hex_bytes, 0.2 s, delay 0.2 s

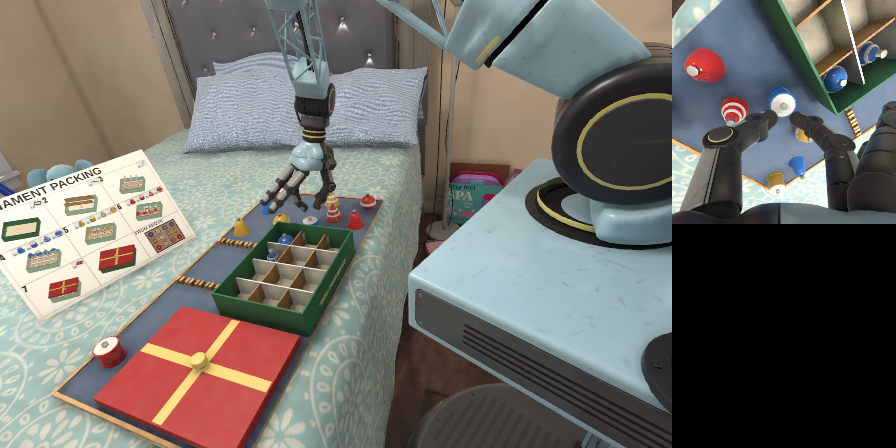R -126 468 855, -19 97 -12, -84 -23 -49, 15, tips 0 -21 176, 30 124 157, 0 18 178, -30 123 159. Base. Camera 570, -6 54 84, 99 12 0

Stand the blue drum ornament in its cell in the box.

8037EE875800800800E63800800800800800800800800800800800800800800800
